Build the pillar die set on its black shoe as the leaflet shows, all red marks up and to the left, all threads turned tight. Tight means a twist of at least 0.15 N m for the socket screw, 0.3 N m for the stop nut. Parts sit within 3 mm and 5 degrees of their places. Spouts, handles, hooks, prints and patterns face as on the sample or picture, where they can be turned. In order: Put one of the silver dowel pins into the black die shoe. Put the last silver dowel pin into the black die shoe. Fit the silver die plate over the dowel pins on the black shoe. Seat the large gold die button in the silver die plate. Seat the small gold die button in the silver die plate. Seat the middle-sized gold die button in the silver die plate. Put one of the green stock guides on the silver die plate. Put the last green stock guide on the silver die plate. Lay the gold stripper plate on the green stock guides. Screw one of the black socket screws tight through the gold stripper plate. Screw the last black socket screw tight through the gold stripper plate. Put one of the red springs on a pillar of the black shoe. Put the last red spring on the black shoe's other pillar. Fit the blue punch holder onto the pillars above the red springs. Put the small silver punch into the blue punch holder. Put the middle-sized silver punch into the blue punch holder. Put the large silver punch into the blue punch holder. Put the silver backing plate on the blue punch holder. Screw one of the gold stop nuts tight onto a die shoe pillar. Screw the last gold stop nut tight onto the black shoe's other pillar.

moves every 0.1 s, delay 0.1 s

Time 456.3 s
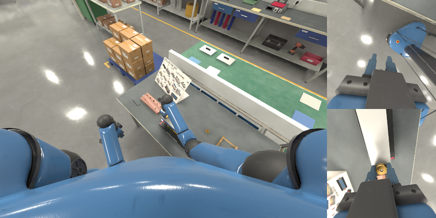C560 R504699348500600500425500434030e539646277 L423690308500600500580500440030e450651235 E500560

hold
hold
R501500499500499500510
hold
hold
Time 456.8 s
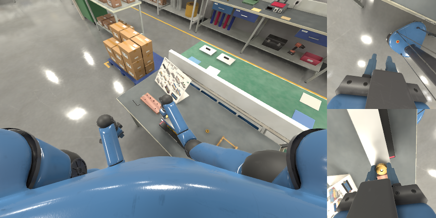C560 R504699348500600501423501436030e539646276 L423690308500600500580500440030e450651235 E500560

hold
R500499500500498501500
R499499500500485500500
R499500500500470500500
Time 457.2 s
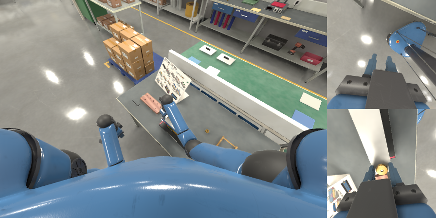C560 R504699348500600500426500433040e539646276 L423690308500600500580500440030e449651235 E500560

R500500500500457500500
R501500500500448500500
R500499500500444500500
R500499500500443500500
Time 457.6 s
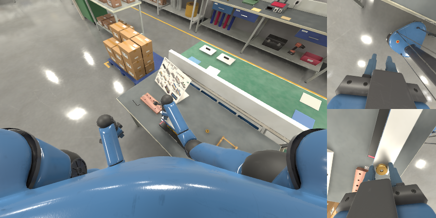C560 R504699348500600500497500400040e539646276 L423690308500600500580500440030e450651235 E500560

R500500500500442500500
R500500500500442500500
R500500500500443500500
R500499500500443499500
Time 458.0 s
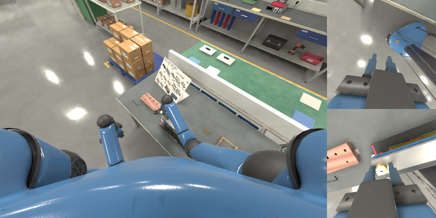C560 R504699348500600500568500426040e539646276 L423690308500600500580500440030e450651235 E500560

R500499500500443499500
R500500500500443500500
R500500500500442500500
R500500499500442500500
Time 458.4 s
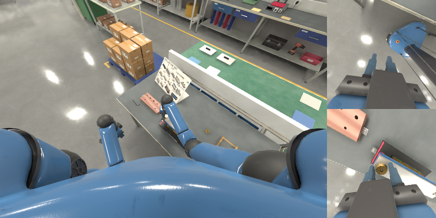C560 R504699348500600500600500505040e539646276 L423690308500600500580500440030e450651235 E500560

R500500499500443500500
R500500500500443500500
R500500500500443500500
R500499500500442500500
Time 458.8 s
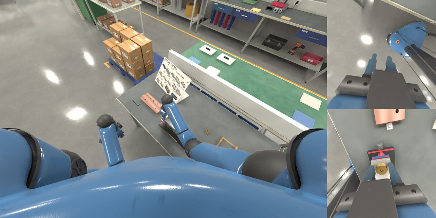C560 R504699348500600500551500586040e539646276 L423690308500600500580500440030e450651235 E500560

R500499500500442499500
R500500500500443500500
R500500500500443500500
R500500500500443500500
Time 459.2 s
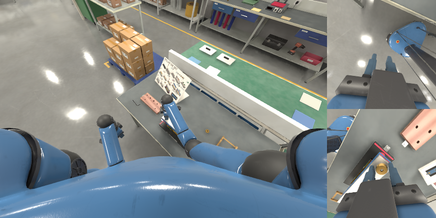C560 R504699348500600500477500597040e539646277 L423690308500600500580500440030e450651235 E500560

R500500500500442500500
R500500500500442500500
R500499500501443500500
R500499500501445500500
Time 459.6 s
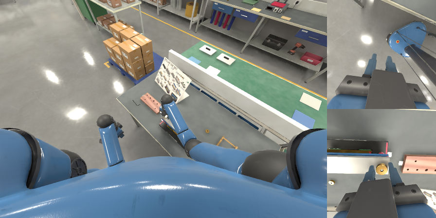C560 R504699348500600500410500544040e539646277 L423690308500600500580500440030e450651235 E500560

R500500500500453500500
R500500500500463500500
R500500500500479500500
hold
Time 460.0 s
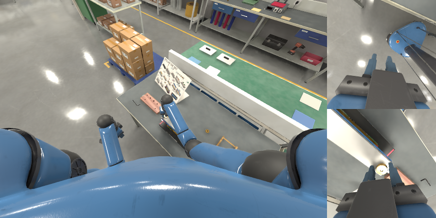C560 R504699348500600500402500481040e539646276 L423690308500600500580500440030e450651235 E500560

hold
R500499499500500500460
hold
hold
hold
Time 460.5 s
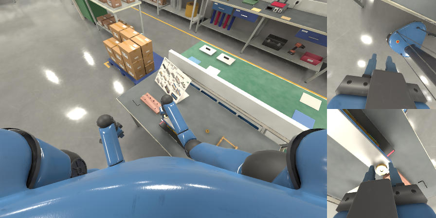C560 R504699348500600500402500479032e539646276 L423690308500600500580500440030e450651235 E500560

hold
hold
R500500500500503500500
R500500500500515500500
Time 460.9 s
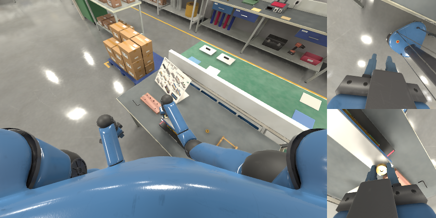C560 R504699348500600500402500481030e539646276 L423690308500600500580500440030e450651235 E500560

R500501500500529500500
R500501500500543500500
R500501500500553500500
R501501500500556500500
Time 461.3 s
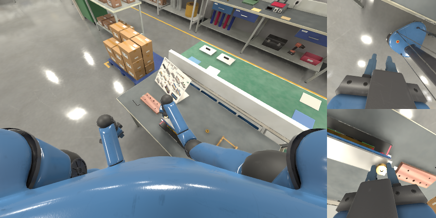C560 R504699348500600500405500531030e539646277 L423690308500600500580500440030e450651235 E500560

R501501500500557500500
R501501500500558500500
R501501500500558500500
R501501500500557500500
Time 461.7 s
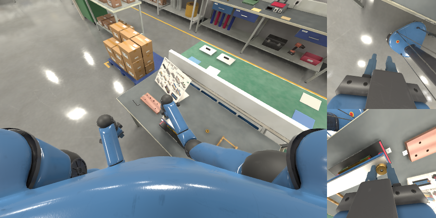C560 R504699348500600500462500593030e539646277 L423690308500600500580500440030e450651235 E500560

R501501500500557500500
R501501500500558500500
R501501500500558500500
R501501500500557500500
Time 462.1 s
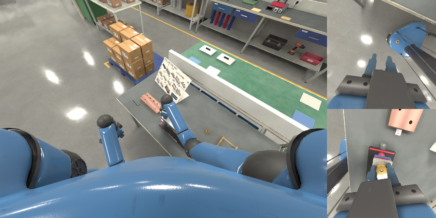C560 R504699348500600500547500588030e539646277 L423690308500600500580500440030e450651235 E500560

R501501499500557500500
R501501499500558500500
R501501499500558500500
R501501499500558500500
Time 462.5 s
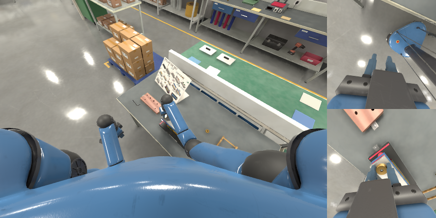C560 R504699348500600500600500509030e539646277 L423690308500600500580500440030e450651235 E500560

R501501499500557500500
R500501499500557500500
R500501499500557500500
R500501499500558500500
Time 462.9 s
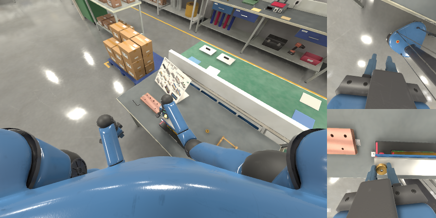C560 R504699348500600500578500438030e539646277 L423690308500600500580500440030e450651235 E500560

R500501499500558500500
R500501499500557500500
R500501500500557500500
R500501500500558500500
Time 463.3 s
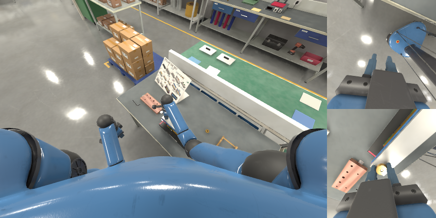C560 R504699348500600500491500400030e539646277 L423690308500600500580500440030e450651235 E500560

R500501500500556500500
R500501500500547500500
R500501500500537500500
R500501500500521500500
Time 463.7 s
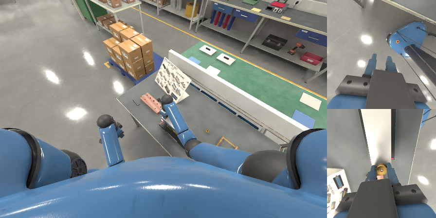C560 R504699348500600500432500427030e539646277 L423690308500600500580500440030e450651235 E500560

hold
hold
R500501500500500500510
hold
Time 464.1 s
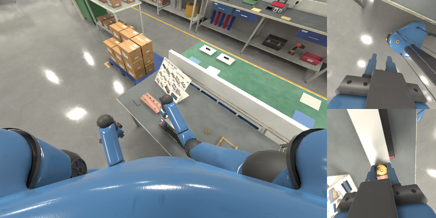C560 R504699348500600500423500436030e539646277 L423690308500600500580500440030e450651235 E500560

hold
hold
hold
R500499500
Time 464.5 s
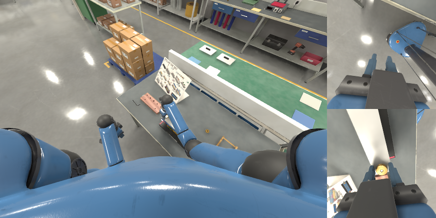C560 R504699348500600500423500436040e539646276 L423690308500600500580500440030e450651235 E500560

R500499500500497500500
R500499500500486500500
R500499500500472500500
R500499500500458500500
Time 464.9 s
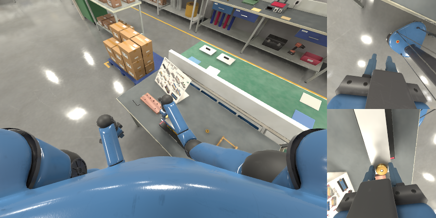C560 R504699348500600500439500421040e539646277 L423690308500600500580500440030e450651235 E500560

R500500500500449500500
R500500500500446500500
R500500500500445500500
R500500500500445500500
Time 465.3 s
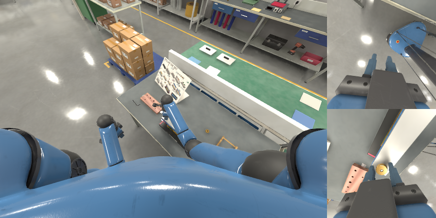C560 R504699348500600500505500400040e539646276 L423690308500600500580500440030e450651235 E500560

R500500500500445500500
R500499500500445500500
R500499500500445500500
R500500500500445500500
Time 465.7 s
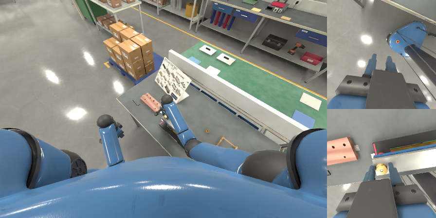C560 R504699348500600500578500437040e539646277 L423690308500600500580500440030e450651235 E500560

R500500500500446500500
R500500499500454500500
R500500499500465500500
R500500500500480500500
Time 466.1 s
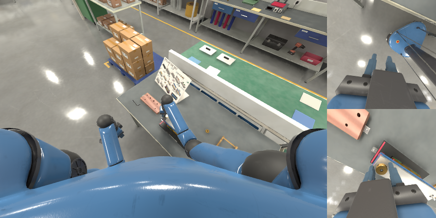C560 R504699348500600500600500506040e539646276 L423690308500600500580500440030e450651235 E500560

hold
hold
hold
R500499500500500500460
hold
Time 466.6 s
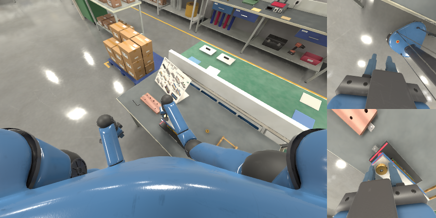C560 R504699348500600500598500518040e539646276 L423690308500600500580500440030e450651235 E500560

hold
hold
hold
hold
R501500499500508500500
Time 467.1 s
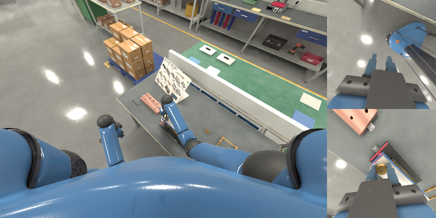C560 R504699348500600500598500518030e539646277 L423690308500600500580500440030e450651235 E500560

R501500499500521500500
R500501499500535500500
R500501500500547500500
R500501500500553500500
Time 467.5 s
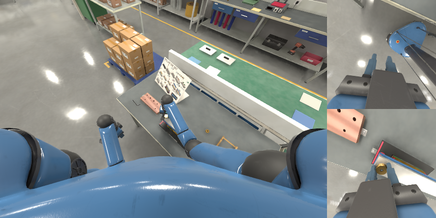C560 R504699348500600500598500478030e539646276 L423690308500600500580500440030e450651235 E500560

R500501500500555500500
R500501500500556500500
R500501500500556500500
R500501500500555500500
